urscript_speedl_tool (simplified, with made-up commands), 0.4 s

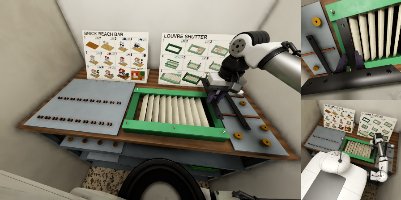R 276 322 312, 1 100 0, -99 1 11, 24. Base. Camera 1240, 0 72 70, 100 0 0

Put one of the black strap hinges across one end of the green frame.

speedl(in_tool([0.030, 0.232, -0.003, -0.01, -0.02, 0.00]), a=5)
rq_move(255)
set_base([0.000, 0.000, 0.000])
